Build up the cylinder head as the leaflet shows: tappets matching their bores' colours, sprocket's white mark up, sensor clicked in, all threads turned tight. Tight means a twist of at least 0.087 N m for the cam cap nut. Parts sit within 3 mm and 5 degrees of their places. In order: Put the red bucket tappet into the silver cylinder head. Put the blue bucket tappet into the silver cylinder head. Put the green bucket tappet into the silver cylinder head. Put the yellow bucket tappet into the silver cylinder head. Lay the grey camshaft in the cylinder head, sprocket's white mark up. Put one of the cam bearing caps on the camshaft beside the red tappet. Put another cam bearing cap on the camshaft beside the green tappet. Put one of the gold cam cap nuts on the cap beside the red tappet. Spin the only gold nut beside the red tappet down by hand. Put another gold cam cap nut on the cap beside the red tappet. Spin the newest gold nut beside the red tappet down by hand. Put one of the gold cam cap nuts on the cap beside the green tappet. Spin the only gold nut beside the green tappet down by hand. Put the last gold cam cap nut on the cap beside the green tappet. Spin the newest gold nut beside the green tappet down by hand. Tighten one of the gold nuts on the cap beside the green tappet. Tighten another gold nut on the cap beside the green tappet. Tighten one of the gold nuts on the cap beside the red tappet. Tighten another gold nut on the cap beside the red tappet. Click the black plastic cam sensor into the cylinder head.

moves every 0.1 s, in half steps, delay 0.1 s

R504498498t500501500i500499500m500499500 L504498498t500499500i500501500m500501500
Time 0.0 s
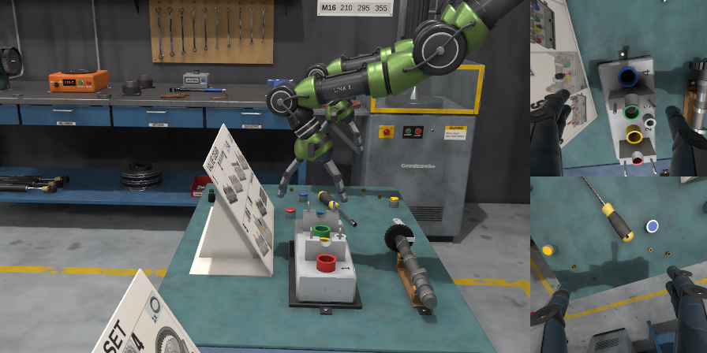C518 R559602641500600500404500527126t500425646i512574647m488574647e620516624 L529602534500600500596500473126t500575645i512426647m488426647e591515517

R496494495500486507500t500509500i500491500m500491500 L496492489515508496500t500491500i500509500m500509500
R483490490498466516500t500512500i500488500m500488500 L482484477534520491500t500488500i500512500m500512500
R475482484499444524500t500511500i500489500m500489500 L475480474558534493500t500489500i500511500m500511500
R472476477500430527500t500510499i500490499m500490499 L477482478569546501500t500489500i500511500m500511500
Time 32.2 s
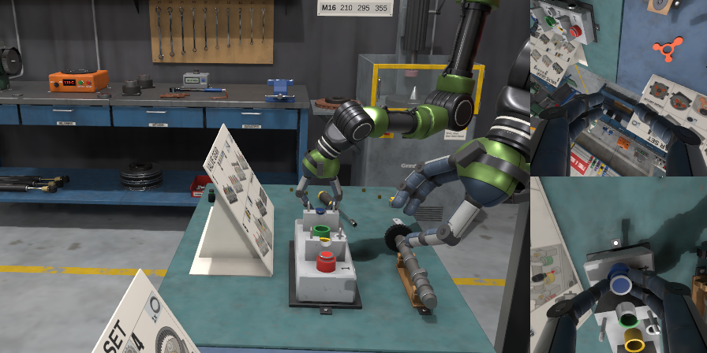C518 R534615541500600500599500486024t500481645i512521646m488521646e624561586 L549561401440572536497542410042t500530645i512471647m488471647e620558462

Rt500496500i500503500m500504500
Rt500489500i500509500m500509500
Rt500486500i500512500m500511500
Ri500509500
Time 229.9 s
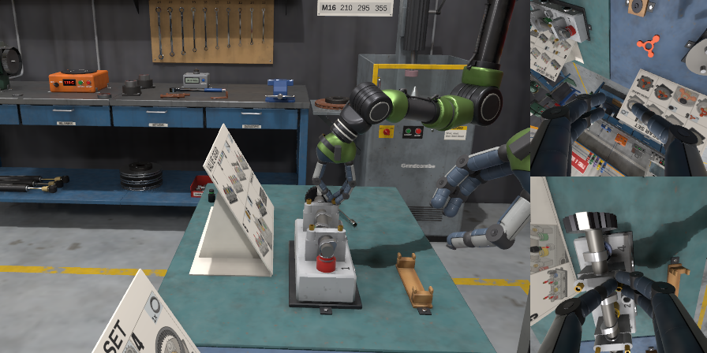C518 R542602532500600500599500487000t500490645i512505645m488510647e635554572 L555554383440572535497542409036t500527645i512474646m488474646e627550444

R506498499500614500500
R506498499500614500500
R504498498502612501500
R504498498503608500500
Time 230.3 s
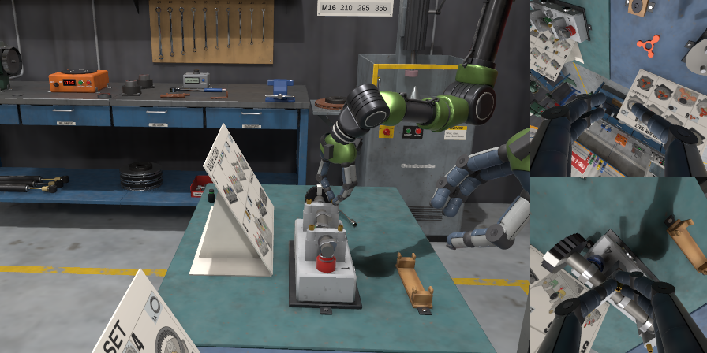C518 R543602531500600499569499428001t500489645i512505645m488509646e628552567 L555554383440572535497542409036t500527645i512474646m488474646e627550444

R502498497501594498500
R501498498501574498500
R501496498501544498500
R501496498
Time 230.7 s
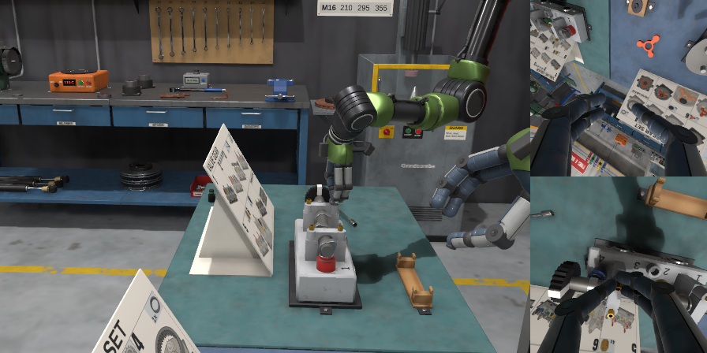C518 R543602531499600500522500402001t500489645i512505645m488509646e620550561 L555554383440572535497542409036t500527645i512474646m488474646e627550444

R501494496498506499500
hold
hold
hold
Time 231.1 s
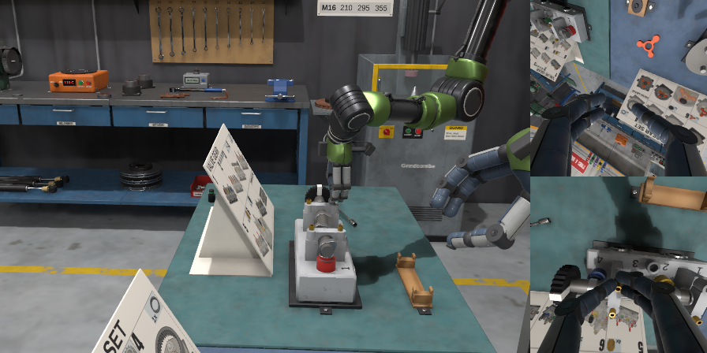C518 R543602530500600500517500401001t500489645i512505645m488509646e618549560 L555554383440572535497542409036t500527645i512474646m488474646e627550444

hold
hold
hold
R503498502
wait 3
R502496504500474500500
R502494504500448500500
R504492505500428500500
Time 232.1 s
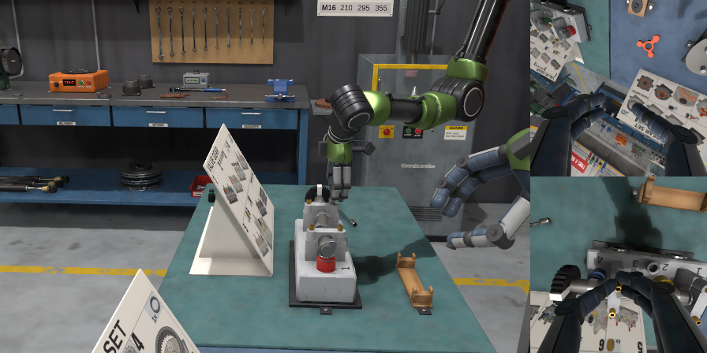C518 R543601530500600500520500402001t500489645i512505645m488509646e619549560 L555554383440572535497542409036t500527645i512474646m488474646e627550444

R504490505500424500500
R504490505500422503500
R502490504500422503500
R502490504499424502500
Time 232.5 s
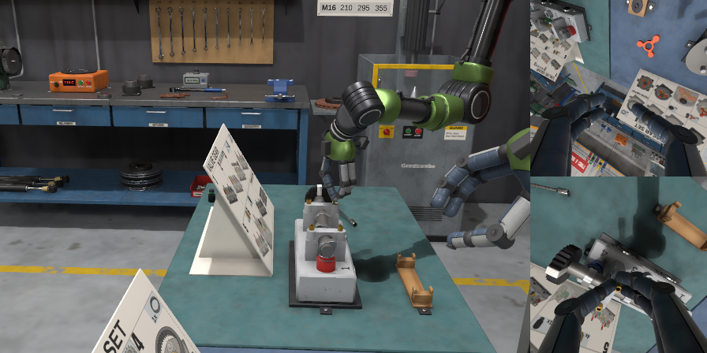C518 R543600531501600500560499420001t500489645i512505645m488509646e625551564 L555554383440572536497542409036t500527645i512474646m488474646e627550444

R499492504500424500500
R499492504499424502500
R498492506499424502500
R498492506499424502500
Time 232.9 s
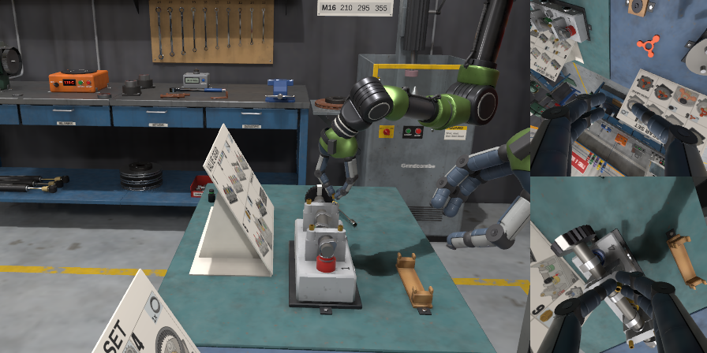C518 R543599531501600500590500456001t500489645i512505645m488509646e631553569 L555554383440572536497542409036t500527645i512474646m488474646e627550444

R498492506499422502500
R498492506499422502500
R496492505499428502500
R498494503500450500500
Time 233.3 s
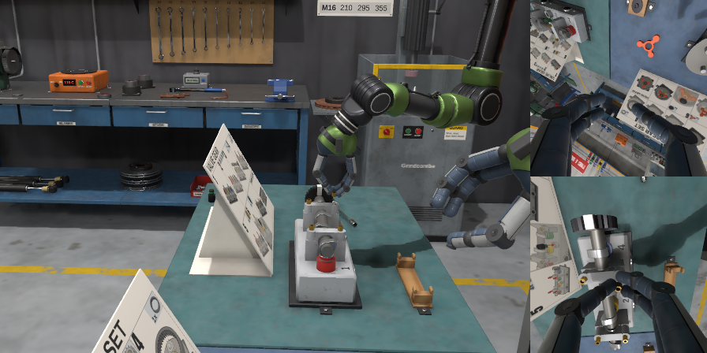C518 R542598531500600500600500502001t500489645i512505645m488509646e635554572 L555554383440572536497542409036t500527645i512474646m488474646e627550444

R500496503500474500500
R502498501
hold
hold
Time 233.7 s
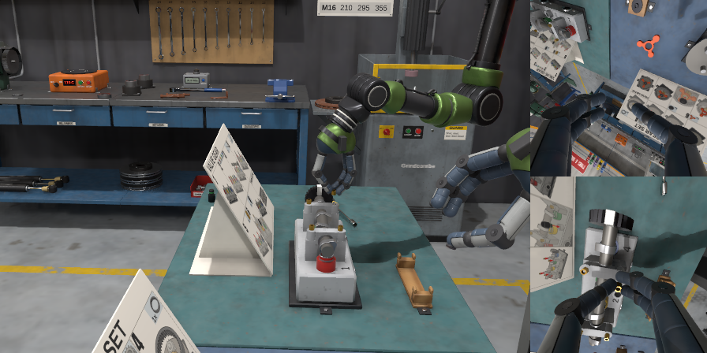C518 R541597532500600500597500524001t500489645i512505645m488509646e636554573 L555554383440572535497542409036t500527645i512474646m488474646e627550444

R503508502
R505516504
R505522504
R503520502
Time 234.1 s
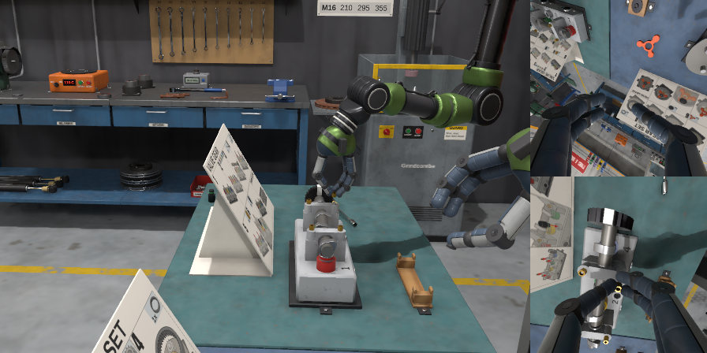C518 R542599532500600500597500524001t500489645i512505645m488509646e636554573 L555554383440572535497542409036t500527645i512474646m488474646e627550444

R502514501
R503510502
R502508501
R503506502499502502500
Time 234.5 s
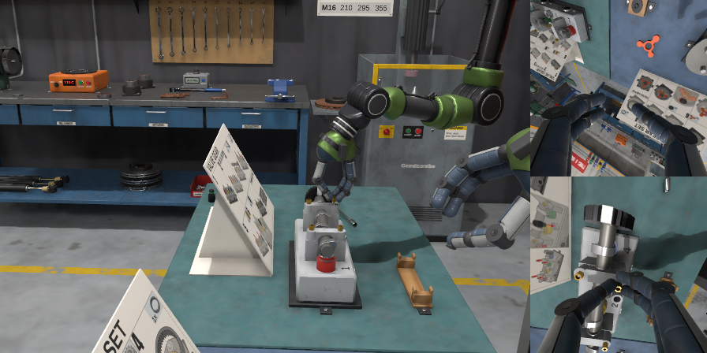C518 R542601532500600500597500524001t500489645i512505645m488509646e636554574 L555554383440572535497542409036t500527645i512474646m488474646e627550444

R502504501499514502500
R503500502500532500500
R504500501500560500500
R504498501500582500500
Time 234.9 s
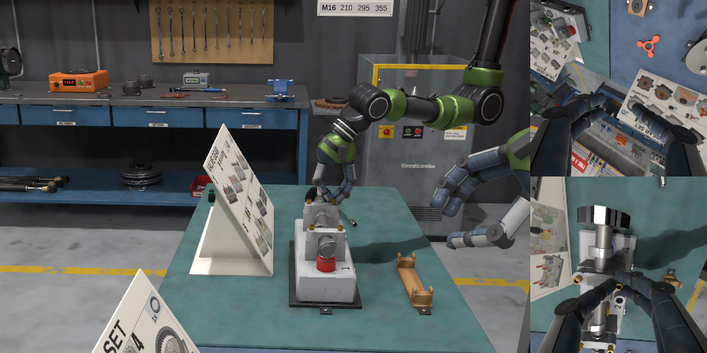C518 R542602532500600500599500513001t500489645i512505645m488509646e636554573 L555554383440572535497542409036t500527645i512474646m488474646e627550444

R506498499500600500500
R506498499500608500500
R506498499500614500500
R504498498500614500500
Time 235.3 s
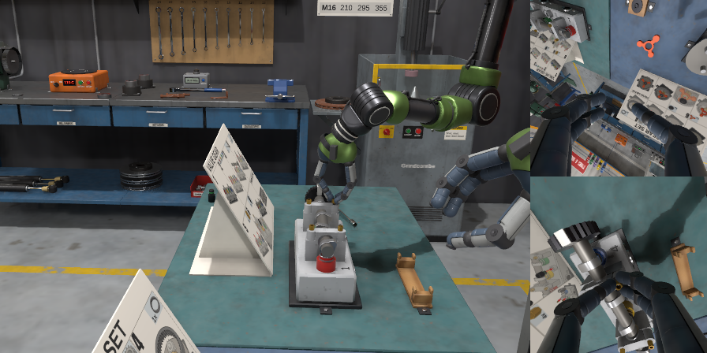C518 R543602532500600499589499455001t500488645i512505645m488509646e633553570 L555554383440572535497542409036t500527645i512474646m488474646e627550444

R504498498501612498500
R502498497501608498500
R502498497501594498500
R502498497501574498500
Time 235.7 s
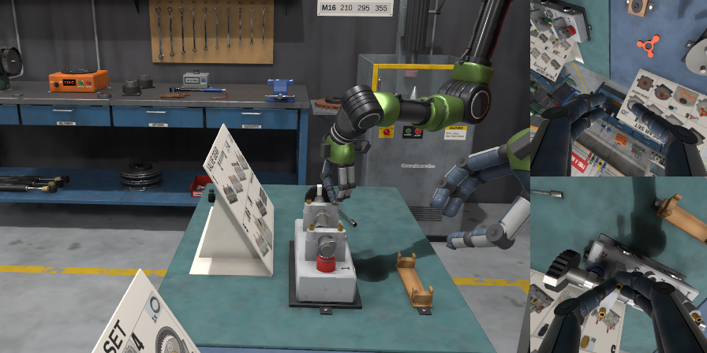C518 R543602531500600499542499409001t500488645i512505645m488509646e624551564 L555554383440572535497542409036t500527645i512474646m488474646e627550444

R502496497501544498500
R502494497m500496498
R502494497
R504496495t500506498m500499500
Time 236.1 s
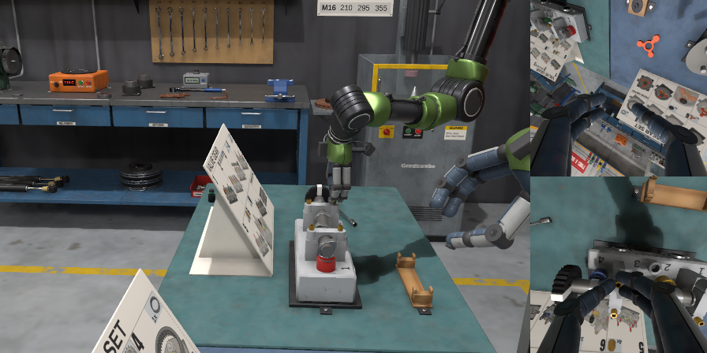C518 R543602531499600500517500401001t500487645i512505645m488506645e619549560 L555554383440572535497542409036t500527645i512474646m488474646e627550444

hold
hold
R504498498498500499500
hold
hold
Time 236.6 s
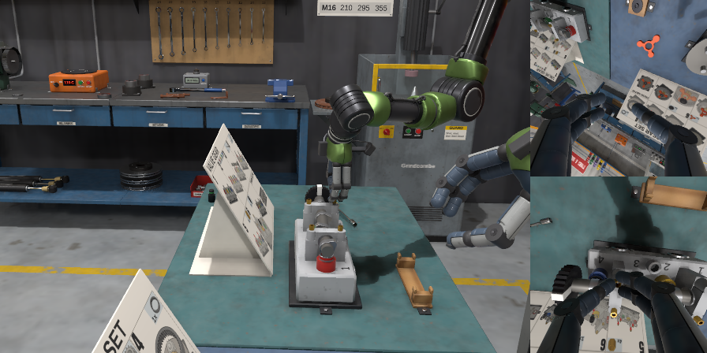C518 R543602530500600500516500401001t500487646i512505645m488506645e618549560 L555554383440572535497542409036t500527645i512474646m488474646e627550444

R504502501
R505504504t500504498i500503501m500502500
Rt500498500i500508502m500507501
R509502502498496499500t500495500i500512502m500511501
R524502495490484497500t500494500m500510501
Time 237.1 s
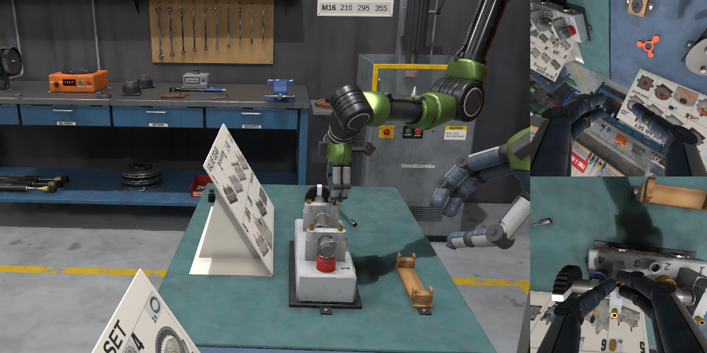C518 R543602531500600500516500401003t500488645i512507645m488507645e618549560 L555554383440572535497542409036t500527645i512474646m488474646e627550444

R537500490484472495500t500495500
R535498493484464495500t500498500
R519498501490456497500
R495500516496434499500
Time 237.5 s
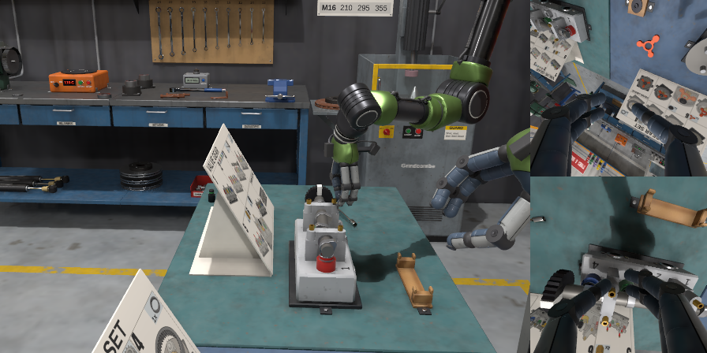C518 R547602529502600493529493405018t500481645i512516647m488517646e623551563 L555554383440572535497542409036t500527645i512474646m488474646e627550444

R475500527500410500500
R464500518500394500500
R463498500499388502500
R478498479499386502500
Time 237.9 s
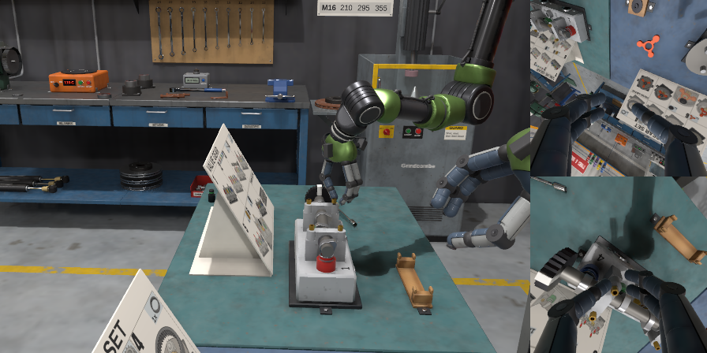C518 R545602532507600494570491429018t500482645i512517647m488517646e627552567 L555554383440572536497542409036t500527645i512474646m488474646e627550444

R498498469500384503500
R523498472499384502500
R537498483498392503500
R531498505498424503500
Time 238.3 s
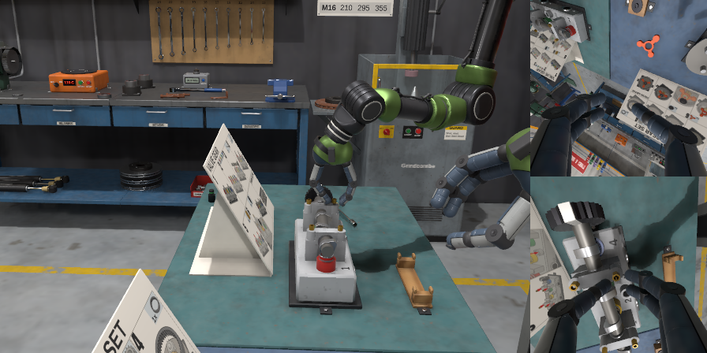C518 R543602528510600500599490491018t500482645i512517647m488517646e630553569 L555554383440572536497542409036t500527645i512474646m488474646e627550444

R516498519499468502500
R497498520498526499500
R487500510498574499500
R485500507500604500500
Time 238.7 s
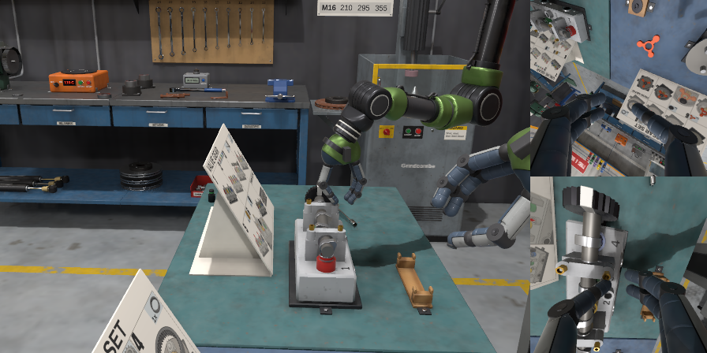C518 R546602529509600501598491518019t500481645i512517647m488517646e634554572 L555554383440572535497542409036t500527645i512474646m488474646e627550444

R490500510502616501500
R500500513502618501500t500502500
R510500510502618501500
R514500501501618498500
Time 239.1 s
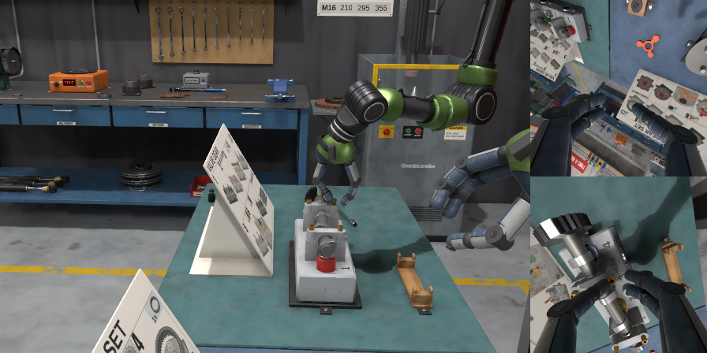C518 R544602529508600495590491456020t500480646i512517647m488517646e629553568 L555554383440572535497542409036t500527645i512474646m488474646e627550444

R516498489501612498500t500505499
R519498491501578498500
R520498503503534500500t500506498
R506498519502474501500t500507498
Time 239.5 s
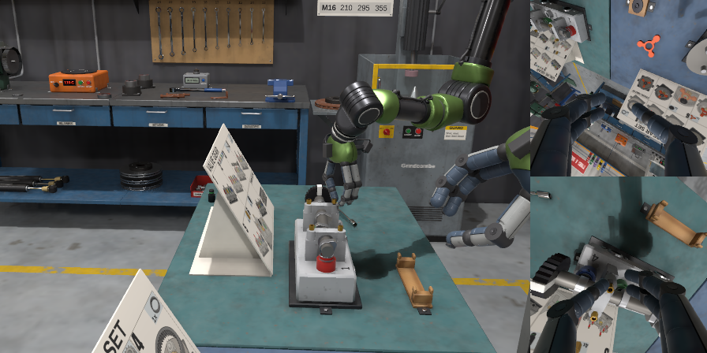C518 R546602529504600491545491411021t500479647i512517647m488517646e624551564 L555554384440572535497542409036t500527645i512474646m488474646e627550444

R487498528500428500500
R470500520500398500500t500499500
R464500501500388500500
R477498481499386502500t500497501
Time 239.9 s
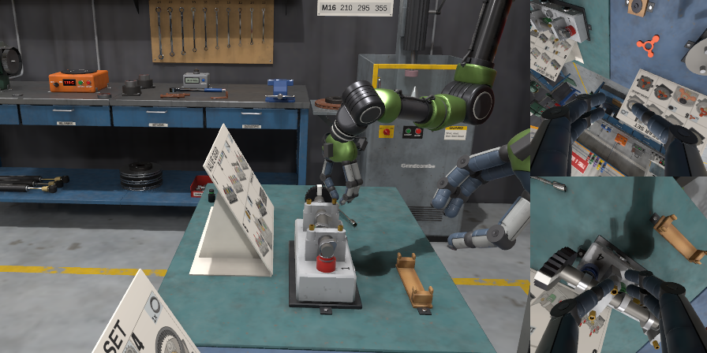C518 R545602532507600493570491429015t500485645i512517647m488517646e627552567 L555554383440572535497542409036t500527645i512474646m488474646e627550444

R497498468499386502500
R521498471499386502500
R537498483499392502500
R532498504498424503500
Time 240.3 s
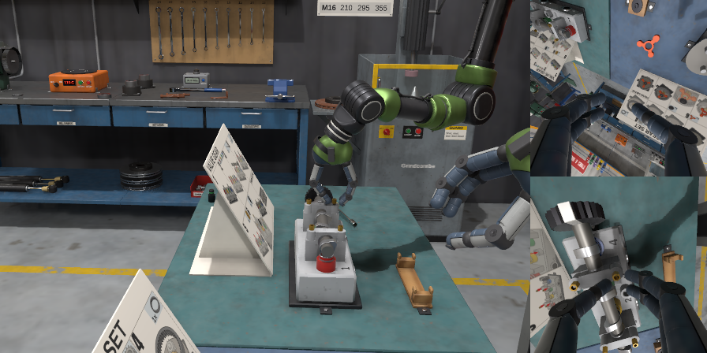C518 R543602527510600499599490490018t500482646i512517647m488517646e630553569 L555554383440572536497542409036t500527645i512474646m488474646e627550444

R517498520499466502500
R499500519499526502500
R487500510500574500500
R485500507500604500500
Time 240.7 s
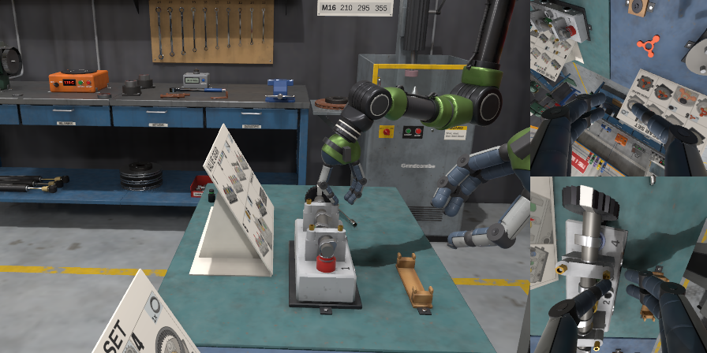C518 R546602529509600501598491518019t500481646i512517647m488517646e634554572 L555554383440572535497542409036t500527645i512474646m488474646e627550444

R490500510501616498500t500501499
R500500513500618500500
R508500509503618500500t500503499
R514498501503618500500
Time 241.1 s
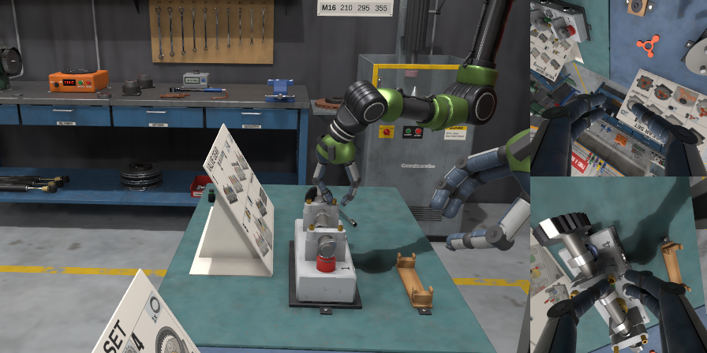C518 R544602529508600495589490456021t500479646i512517647m488517646e629553568 L555554383440572535497542409036t500527645i512474646m488474646e627550444

R516498489503612500500t500505499
R520498493502580501500t500506498
R524498501t500507498
R519498504t500507498
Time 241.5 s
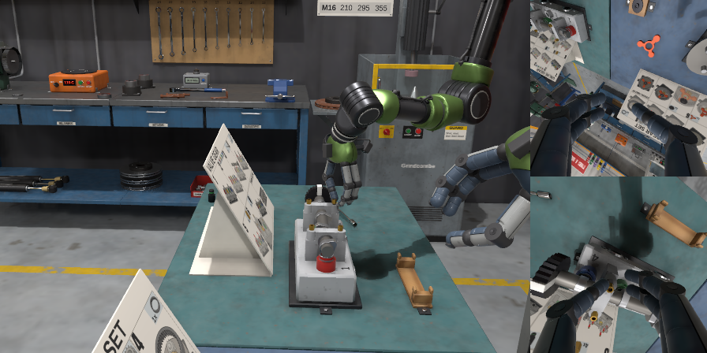C518 R546602529504600492545491411022t500479646i512517647m488517646e624551564 L555554384440572535497542409036t500527645i512474646m488474646e627550444

R511498506
Rt500499500
Rt500497501
hold
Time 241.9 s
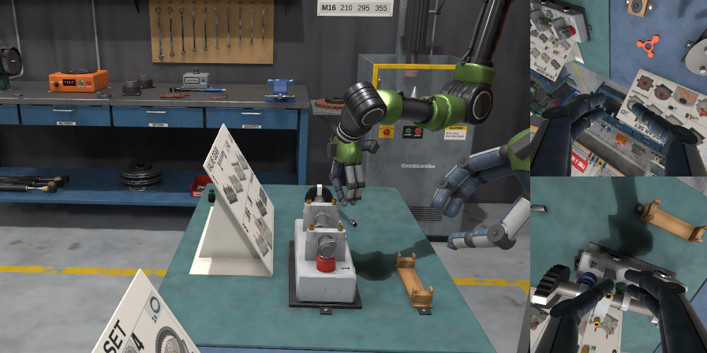C518 R548602529503600492541491409015t500485644i512517647m488517646e626552565 L555554383440572535497542409036t500527645i512474646m488474646e627550444

R499498504500494500500
R489498514500462500500
R478498523500424500500
R467500518500398500500
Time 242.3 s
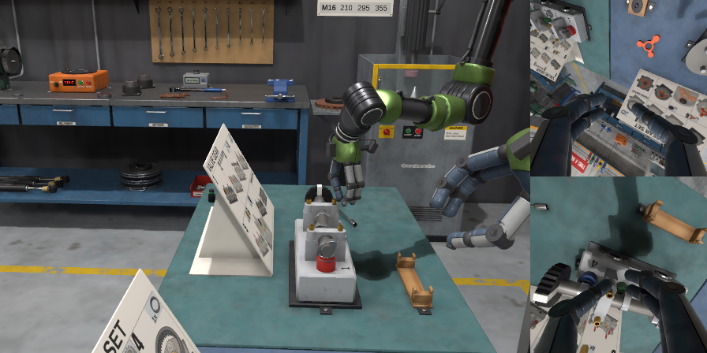C518 R547602530504600492546491412018t500482645i512517647m488517646e626552565 L555554383440572535497542409036t500527645i512474646m488474646e627550444

R464500501500388500500
R477498481499386502500
R497498468499384502500
R521498471499384502500
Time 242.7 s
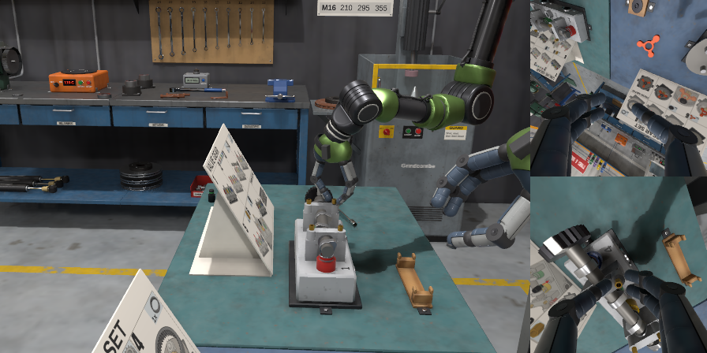C518 R542602531509600496590490457018t500482645i512517647m488517646e627552568 L555554383440572535497542409036t500527645i512474646m488474646e627550444

R537498483499390502500
R532498504498424503500
R516498519498468503500
R497500518499528502500
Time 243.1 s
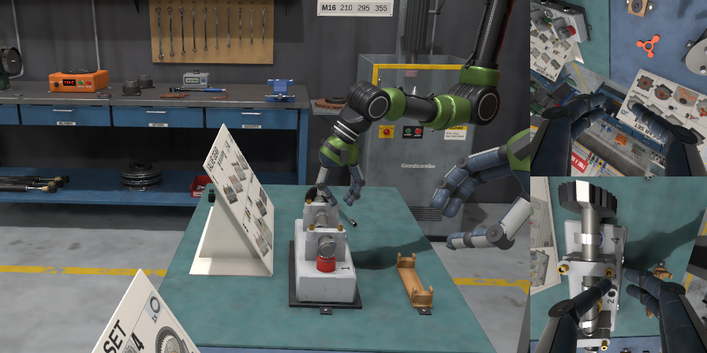C518 R546602527509600502598491519018t500482645i512517647m488517646e633554571 L555554383440572536497542409036t500527645i512474646m488474646e627550444

R486500509498574499500
R487500508501604498500
R490500510500614500500
R502500511502618501500t500501500
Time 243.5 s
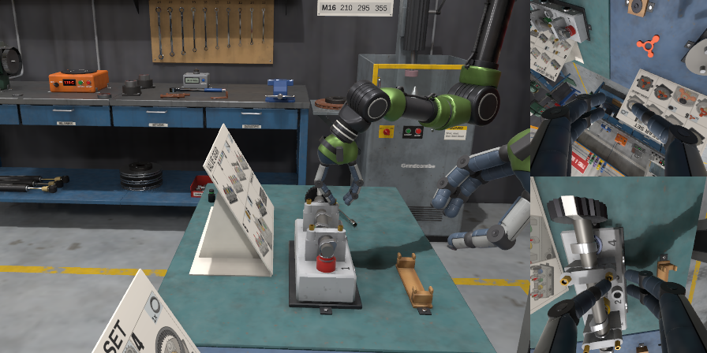C518 R544602528509600498599491489019t500481646i512517647m488517646e632553570 L555554383440572535497542409036t500527645i512474646m488474646e627550444

R508500509502618501500
R514498501501618498500t500503499
R516498492501612498500t500505499
R520498493503578500500
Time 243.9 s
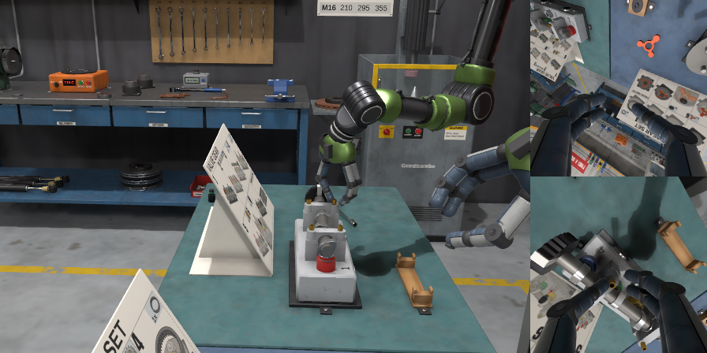C518 R544602530506600493569491428022t500478646i512517647m488517646e627552566 L555554384440572535497542409036t500527645i512474646m488474646e627550444

R520498503503534500500t500507498
R505498516500474500500t500507498
R485498527500428500500
R470500520500398500500t500499500
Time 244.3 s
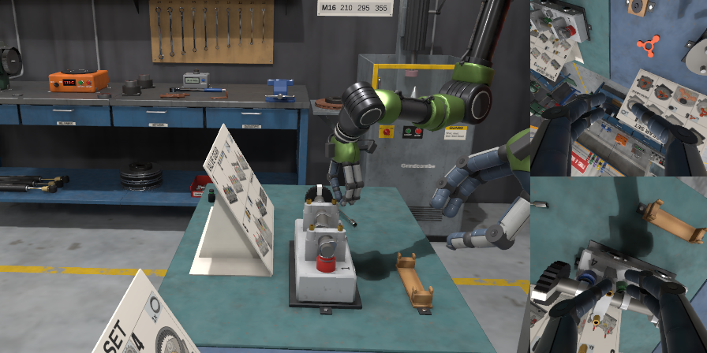C518 R547602529504600492546491412016t500484645i512517647m488517646e626552565 L555554383440572536497542409036t500527645i512474646m488474646e627550444

R466500502500388500500
R477498481499386502500t500497501
R497498468499386502500
R521498471499386502500
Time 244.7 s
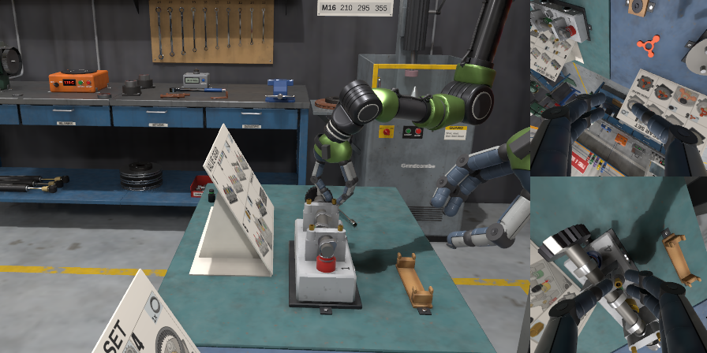C518 R542602530509600496590490457017t500483645i512517647m488517646e627552568 L555554384440572535497542409036t500527645i512474646m488474646e627550444

R537498483499392502500
R532498504498424503500
R517498520499466502500
R499500519499526502500
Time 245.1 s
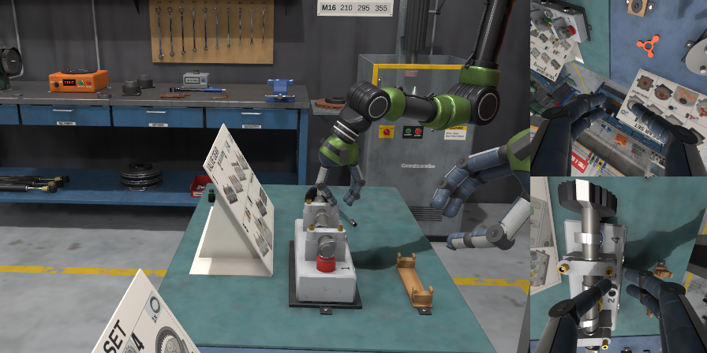C518 R546602527509600502598491518018t500482646i512517647m488517646e633554571 L555554383440572536497542409036t500527645i512474646m488474646e627550444

R487500510500574500500
R485502507500604500500
R490500510501614498500
R500500513500618500500
